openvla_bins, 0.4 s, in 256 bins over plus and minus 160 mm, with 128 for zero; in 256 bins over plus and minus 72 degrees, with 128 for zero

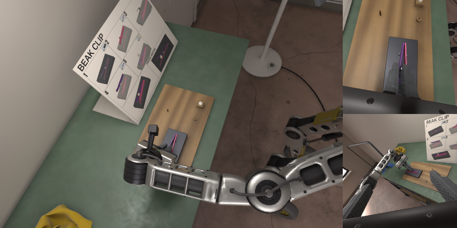R 288 -274 552, -75 65 15, -36 -58 73, 110. L -15 109 783, 32 -11 94, 89 38 -26, 6. Camera 797, -6 -46 -88

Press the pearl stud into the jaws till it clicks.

128 128 128 128 128 128 255 133 113 120 127 120 113 20
